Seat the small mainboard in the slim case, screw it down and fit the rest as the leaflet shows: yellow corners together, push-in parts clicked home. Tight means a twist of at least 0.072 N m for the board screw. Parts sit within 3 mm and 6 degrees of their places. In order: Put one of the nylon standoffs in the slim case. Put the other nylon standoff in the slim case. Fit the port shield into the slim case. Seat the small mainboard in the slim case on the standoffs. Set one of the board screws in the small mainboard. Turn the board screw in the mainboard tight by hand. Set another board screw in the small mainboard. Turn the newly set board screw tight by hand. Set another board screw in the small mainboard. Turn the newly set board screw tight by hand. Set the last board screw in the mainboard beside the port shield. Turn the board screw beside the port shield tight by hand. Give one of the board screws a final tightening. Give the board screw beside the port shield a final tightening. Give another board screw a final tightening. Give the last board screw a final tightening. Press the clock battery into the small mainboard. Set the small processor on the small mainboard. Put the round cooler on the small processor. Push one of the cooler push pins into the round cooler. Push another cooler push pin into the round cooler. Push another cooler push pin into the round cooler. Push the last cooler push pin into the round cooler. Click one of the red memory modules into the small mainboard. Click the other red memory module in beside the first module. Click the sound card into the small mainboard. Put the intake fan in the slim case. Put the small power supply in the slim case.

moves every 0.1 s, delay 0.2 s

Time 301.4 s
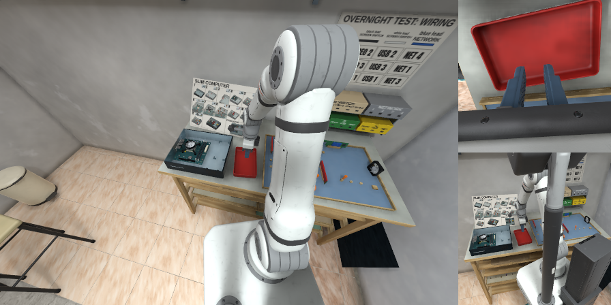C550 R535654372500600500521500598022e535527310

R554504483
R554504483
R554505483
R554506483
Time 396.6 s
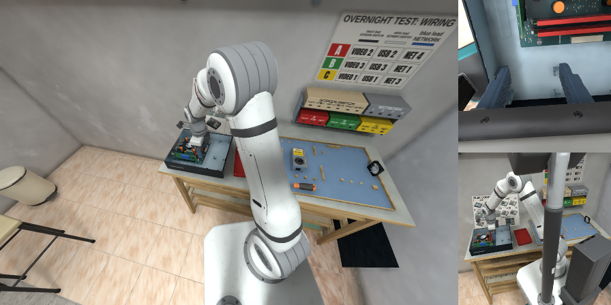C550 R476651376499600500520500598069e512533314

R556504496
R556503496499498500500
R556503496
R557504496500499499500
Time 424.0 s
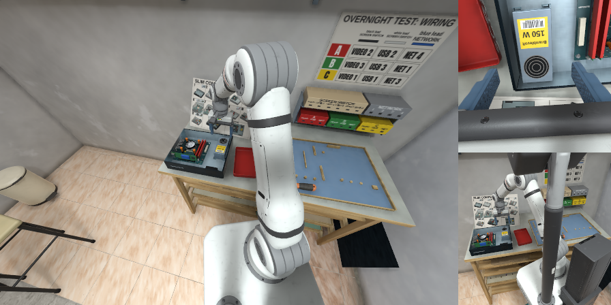C550 R494642398500600500402500522090e519536323

hold
hold
hold
hold
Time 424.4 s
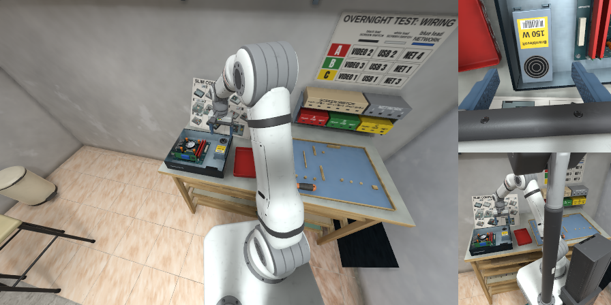C550 R494642398500600500402500522090e519536323

done
